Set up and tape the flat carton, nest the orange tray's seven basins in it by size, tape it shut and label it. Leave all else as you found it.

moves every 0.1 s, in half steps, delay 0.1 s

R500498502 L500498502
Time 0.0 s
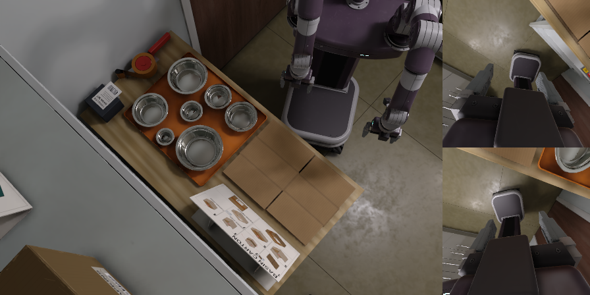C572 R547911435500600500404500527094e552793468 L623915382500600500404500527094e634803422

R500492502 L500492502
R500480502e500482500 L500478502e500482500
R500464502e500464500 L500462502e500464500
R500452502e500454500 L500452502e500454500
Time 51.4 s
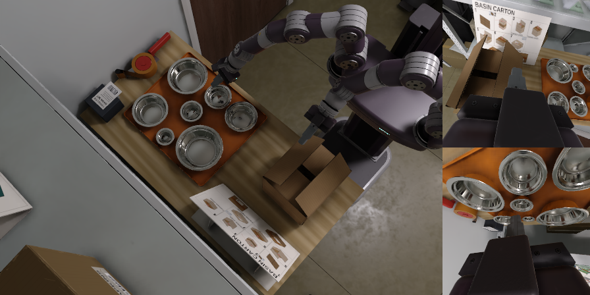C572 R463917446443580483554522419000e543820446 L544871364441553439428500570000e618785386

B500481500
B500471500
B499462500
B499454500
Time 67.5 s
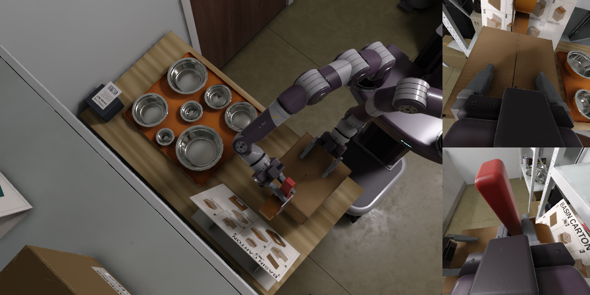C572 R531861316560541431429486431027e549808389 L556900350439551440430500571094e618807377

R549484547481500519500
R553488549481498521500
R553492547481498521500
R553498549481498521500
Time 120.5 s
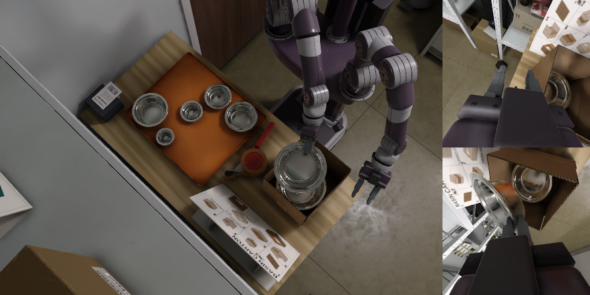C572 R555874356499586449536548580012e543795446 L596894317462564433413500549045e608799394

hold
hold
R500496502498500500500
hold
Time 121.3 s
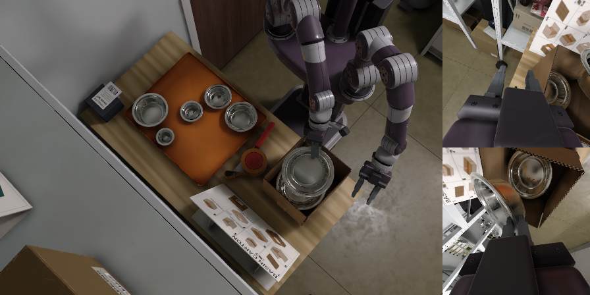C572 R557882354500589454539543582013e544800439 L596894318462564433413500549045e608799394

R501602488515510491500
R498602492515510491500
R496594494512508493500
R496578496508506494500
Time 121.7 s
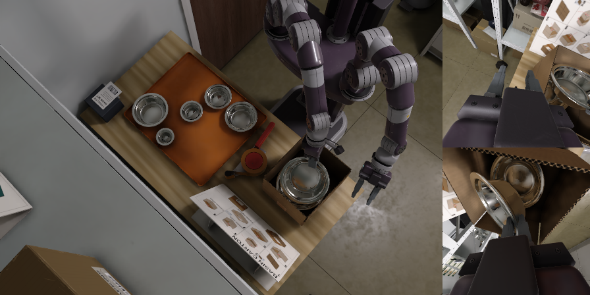C572 R558904351503594465547530583013e545814427 L596894317462564433413500549045e608799394

R496562496506502494500
R496552498506502496500
R498548504506500494500
R505540512510500493500
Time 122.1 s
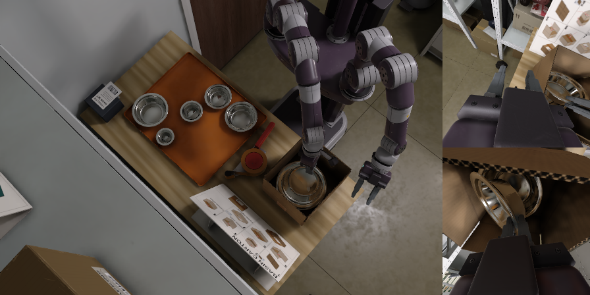C572 R557918350506595471550523584013e544823422 L596894317462564433413500549045e608799394

R509534521512500493500
R511536523514500493507
R509536521512500493500
R509536517510500493500
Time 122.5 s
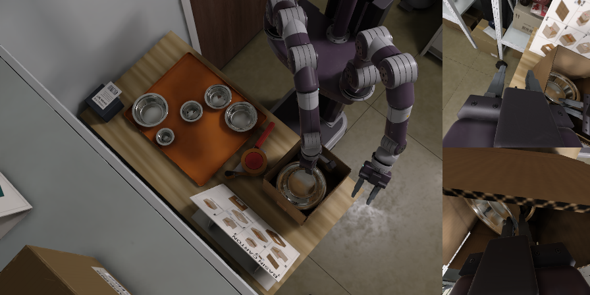C572 R559926353511597479550513585014e544828419 L596894318462564433413500549045e608799394

R507536516510500493500
R505538516510500493500
R505540514512502493507
R503540514512502495500
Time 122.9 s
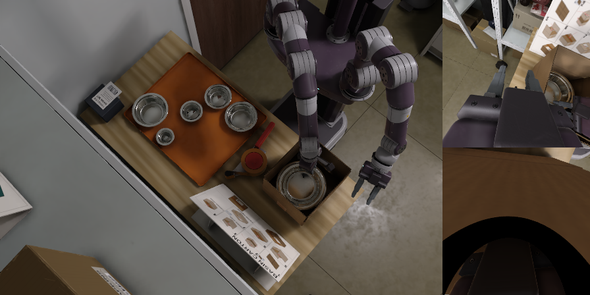C572 R560934355515598485550506586017e544834417 L596894318462564433413500549045e608799394

R501530510508500496507
hold
R500504506502502498507
hold
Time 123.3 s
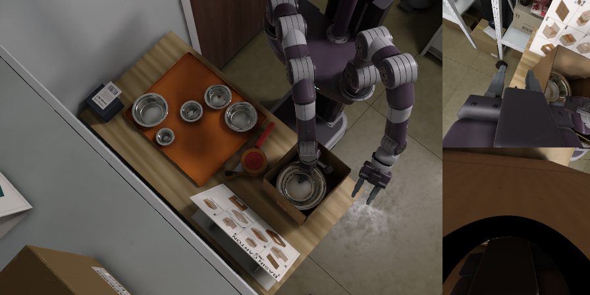C572 R561938356517598488550502586020e543837416 L596894318462564433413500549045e608799394

hold
R500504506504500498510
R500504506504500498508
hold
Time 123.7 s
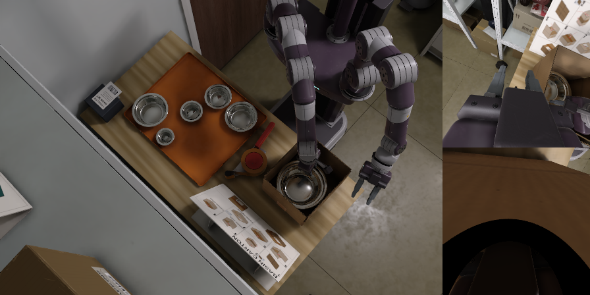C572 R561938356518598489551500586030e543838415 L596894318462564433413500549045e608799394

hold
R502478504
R500434502
R500394500
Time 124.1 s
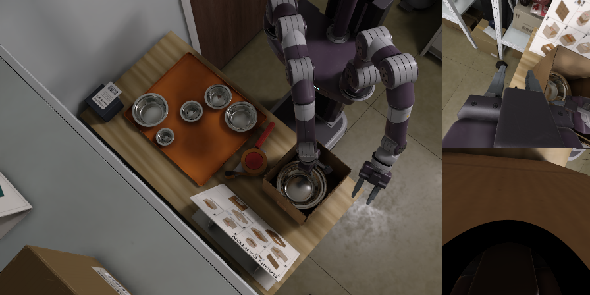C572 R561935357518598490551499586028e543834417 L596894317462564433413500549045e608799394

R500382502
R500382502498498504500
R496384502498492508500
R475394511497488516500
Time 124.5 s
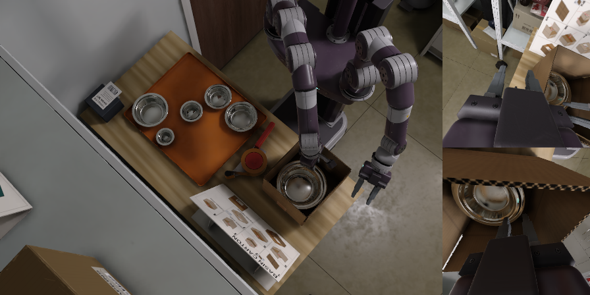C572 R561912357517598489550502587028e543819423 L596894318462564433413500549045e608799394

R445414523497484522500
R418444535497484522500
R399470544497486520500
R393492548497488514500
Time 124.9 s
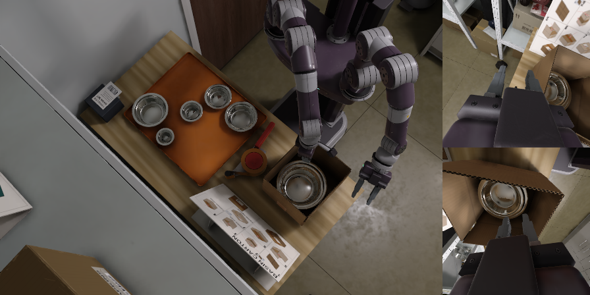C572 R549897362505599487540510591028e538807431 L596894317462564433413500549045e608799394

R391500548499488510500
R391506548502488508500
R393510548500490508500
R395514548500492506500
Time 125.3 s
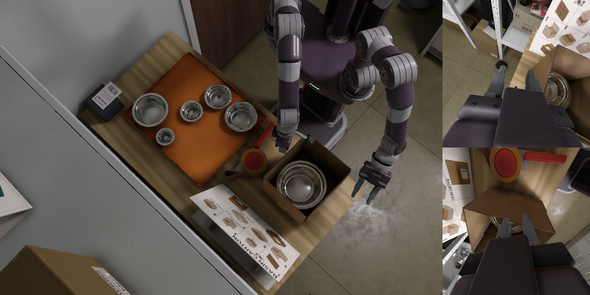C572 R526898371500599486531513594028e529802437 L596894318462564433413500549045e608799394

R395518550500492506500
R395520550500492508500
R393520548500492508500
R395520548500492508500
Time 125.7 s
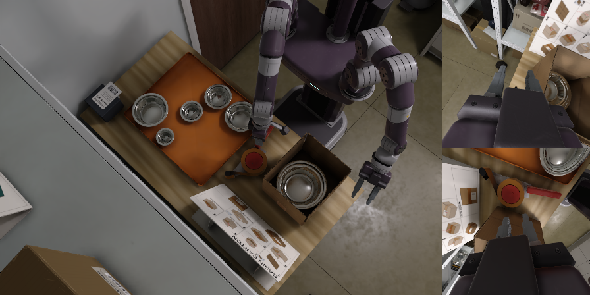C572 R505902380496599485525516595028e519801440 L596894318462564433413500549045e608799394

R395522548500494508500
R395522548500494508500
R395522548500494508500
R393522548501494510500
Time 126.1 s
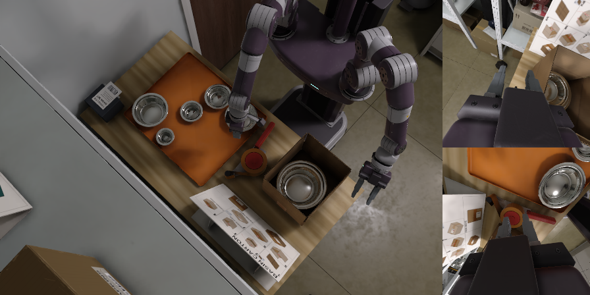C572 R483907389493599484520517597028e508803443 L596894317462564433413500549045e608799393

R393522550501494510500
R395522548501492510500
R393522550501492510500
R395520548501492510500
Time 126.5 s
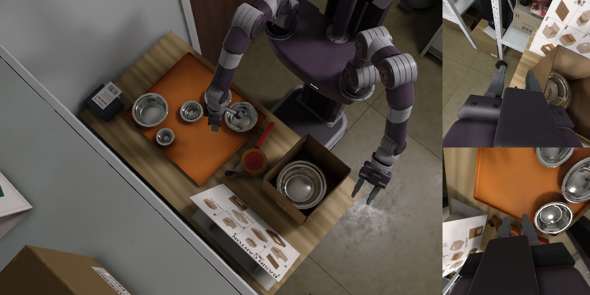C572 R462912399489598485514517598028e497808446 L595894317462564433413500549045e608799393

R393520548501490512500
R393522548501490512500
R393522548503490512500
R393522548503488510500
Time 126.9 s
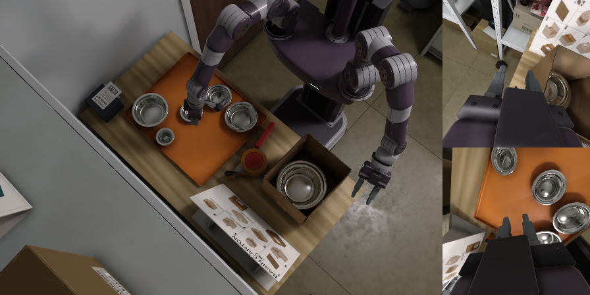C572 R440917408483597485506516598028e485814450 L595894318462564433413500549045e608799393

R393522548503486510500
R393522548505486512500
R393520550505486512500
R397524548505484512500
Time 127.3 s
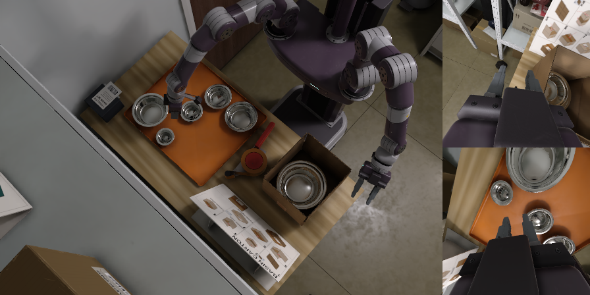C572 R418922417479597486496513599028e474823454 L595894318462564433413500549045e608799394

R397532548507484512500
R403544543507482512500
R412560541507480510500
R434554532506482508500
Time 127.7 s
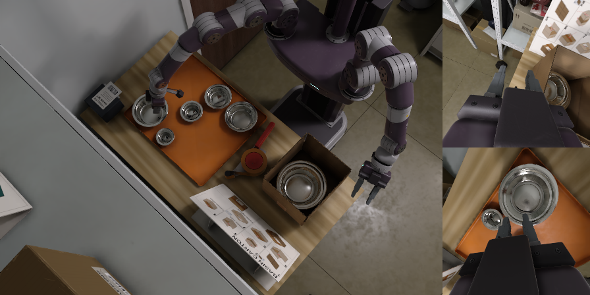C572 R398930426474596488483508598028e464840458 L595894318462564433413500549045e608799394

R467528516
hold
R502496502500500504500
R502496502
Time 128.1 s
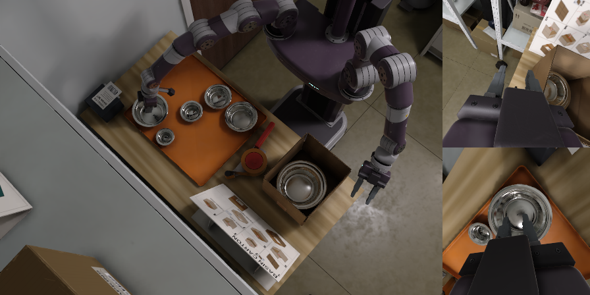C572 R391936429472595488477505597028e462845459 L595894318462564433413500549045e608799394

hold
hold
hold
R500498500
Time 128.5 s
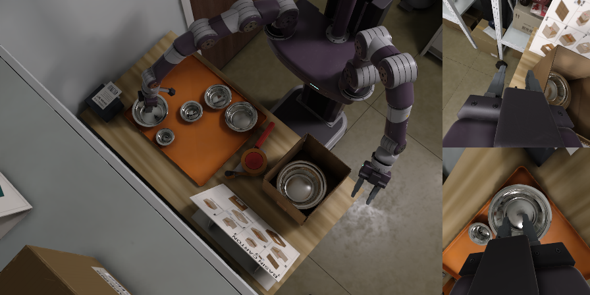C572 R391936429472595488476505597028e462845459 L595894318462564433413500549045e608799394

hold
hold
hold
R502522500500500500540
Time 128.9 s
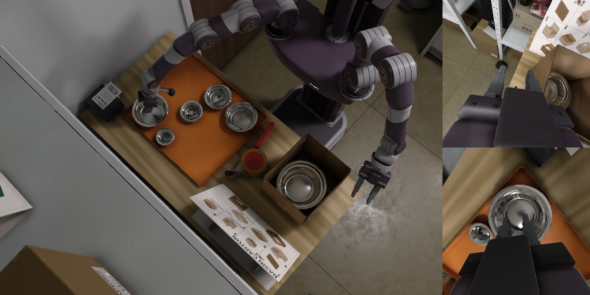C572 R391936429472595488476505597028e462845459 L595894318462564433413500549045e608799394

R502546502500500500540
R502554502500500500522
R500548502
R502546502
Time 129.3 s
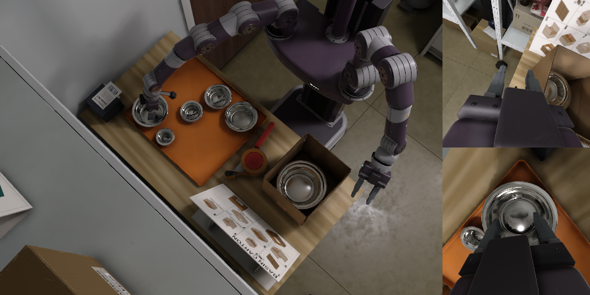C572 R391946429472595488477505597071e461854459 L595894318462564433413500549045e608799394

R504542502
R502526502
R500508500
hold
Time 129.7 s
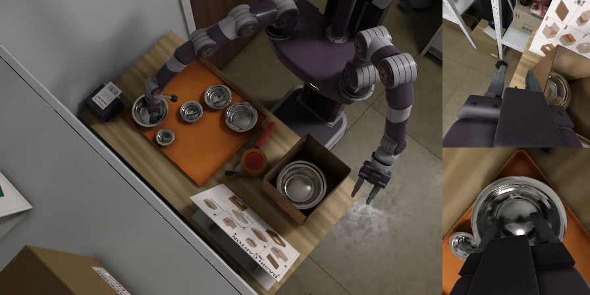C572 R391952429472595488477505597071e461859459 L596894318462564433413500549045e608799394

hold
R502502500498492500524
R502502500498484500500
R502502500498480500500
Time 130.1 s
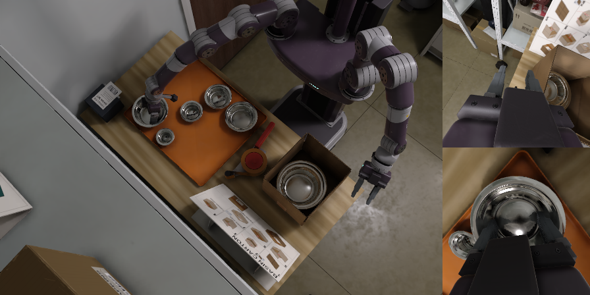C572 R391952429472595487472505596086e460859459 L596894318462564433413500549045e608799393

R500498502498482500500
R500476502498488500500
R500448502
R502420500502500502500
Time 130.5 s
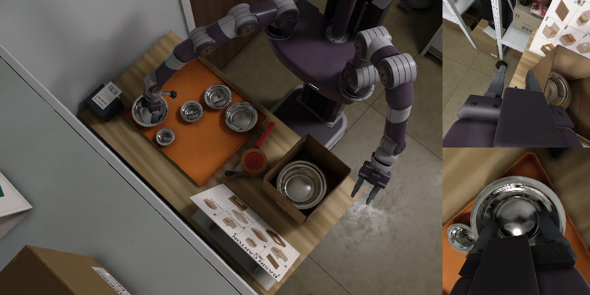C572 R391948429473595484463505593086e460855460 L595894318462564433413500549045e608799394

R512408497
R533406484504498502500
R556416471504494500500
R577434456504488500500
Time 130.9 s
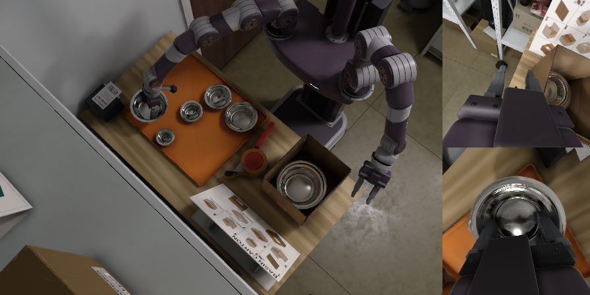C572 R397930426472595486462503592086e465836458 L595894318462564433413500549045e608799394

R591454449502486500500
R599462446500484500500
R601464446500482498500
R601466448500480498500
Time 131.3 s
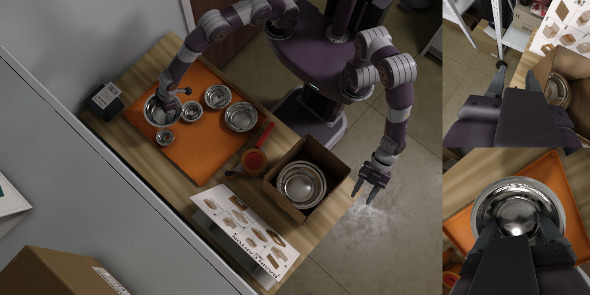C572 R416922415473595484452502588086e476822453 L595894318462564433413500549045e608799394

R599466448498480498500
R599466446498480498500
R599466446500478498500
R601468446500478498500
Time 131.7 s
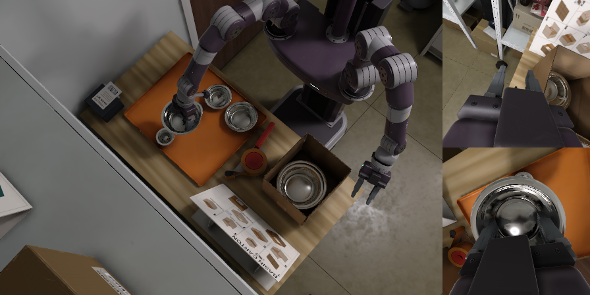C572 R436916404476595480440502580086e488813449 L595894318462564433413500549045e608799394

R599466446500478498500
R599466446498476498500
R599466446498476498500
R599468446500476498500
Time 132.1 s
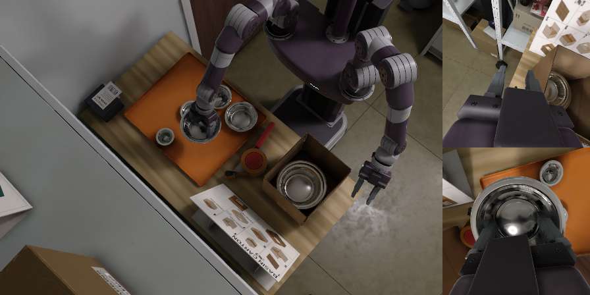C572 R457909392480595476428503569086e499807446 L595894318462564433413500549045e608799394

R599468446500474498500
R601468448498474498500
R599466448498476498500
R599466448498476498500
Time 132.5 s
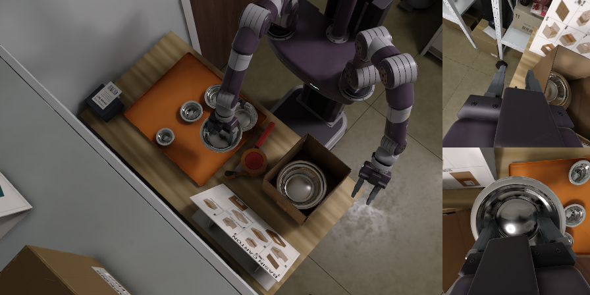C572 R477903381485595473417503555086e509803443 L596894317462564433413500549045e608799394

R599466448500476498500
R599468446500476498500
R601470446498476498500
R603476446498476498500
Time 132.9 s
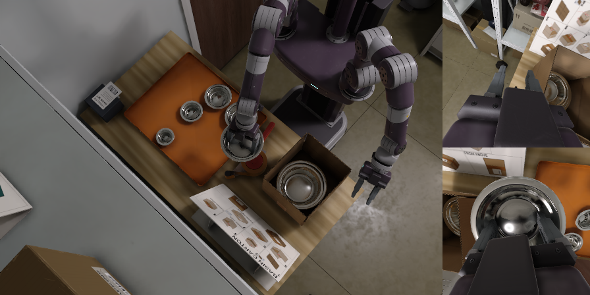C572 R498897369490595471409503541086e519802440 L596894317462564433413500549045e608799394

R603482448498476498500
R603488446498476498500
R603492446498478498500
R605494446500478498500
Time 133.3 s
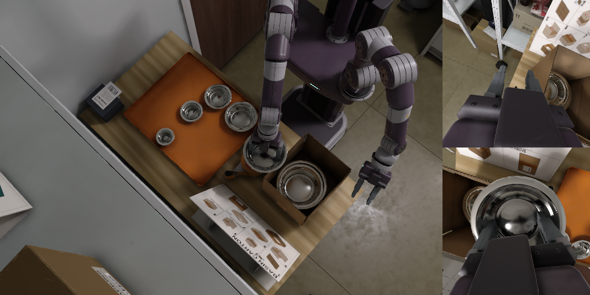C572 R519895358496595470403504525086e527805434 L596894317462564433413500549045e608799394

R603494446498480498500
R601496446498480498500
R601500448498480498500
R593522453498484498500
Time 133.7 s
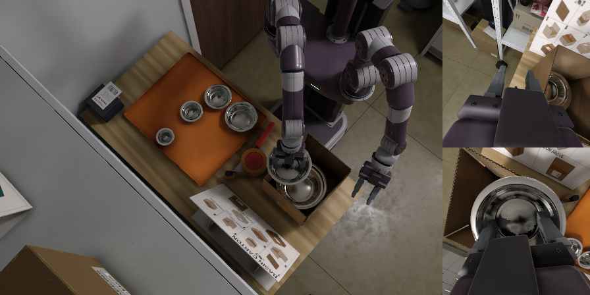C572 R540895346501595470401504511086e536812427 L596894317462564433413500549045e608799394

R576552462498488498500
R547584477498492498500
R521600491
R504610502498498500500
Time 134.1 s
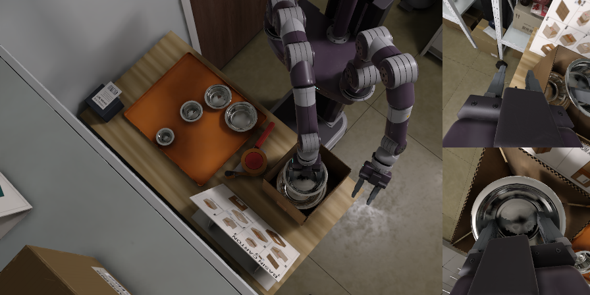C572 R550911340503595470400505505086e541826419 L596894317462564433413500549045e608799394

R500610504
R500612504
R500606504
R500590504
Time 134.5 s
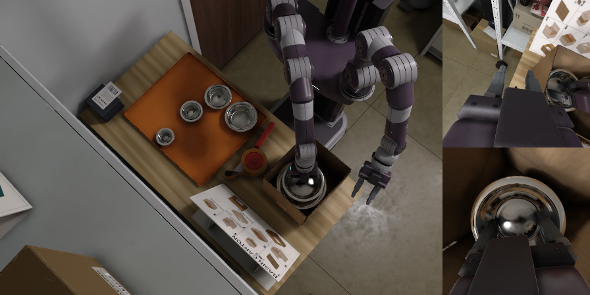C572 R550935340503595470400505505086e542841415 L596894317462564433413500549045e608799394

R500570504
R500548504
R500534504
R500516502
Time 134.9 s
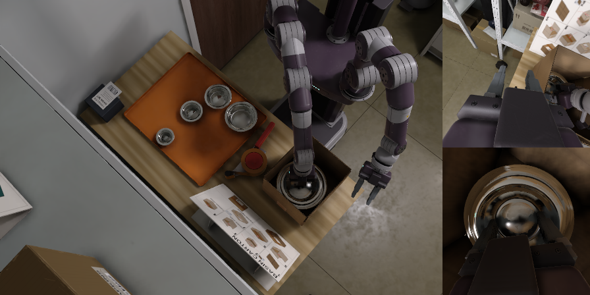C572 R550947340503595470400505505086e542850413 L596894317462564433413500549045e608799394

hold
hold
hold
hold
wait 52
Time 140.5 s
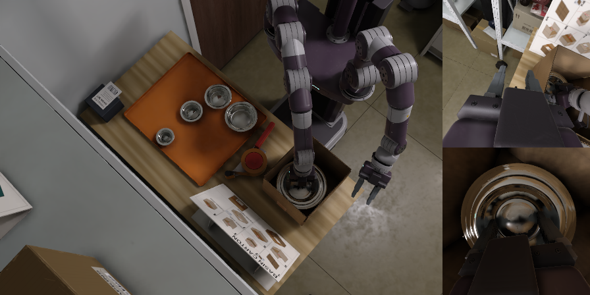C572 R550947340502595469400504505087e542850413 L596894318462564433413500549045e608799394

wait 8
R502504504500500498490
R502504504500500498490
R500502502498500498494
hold
R500502504500500498500
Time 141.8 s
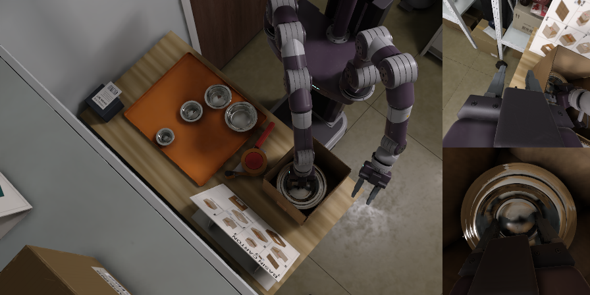C572 R550947340503595469400505505071e542850413 L596894318462564433413500549045e608799394

R500470504
R500424504
R500390500
R502382502
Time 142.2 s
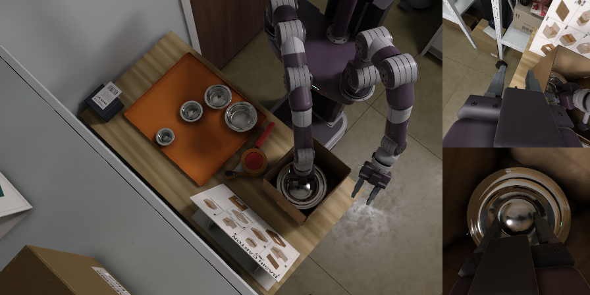C572 R550937340503595469400505505071e542840415 L596894317462564433413500549045e608799394

R502382502
R500380502
R496382508
R489386517502502500500
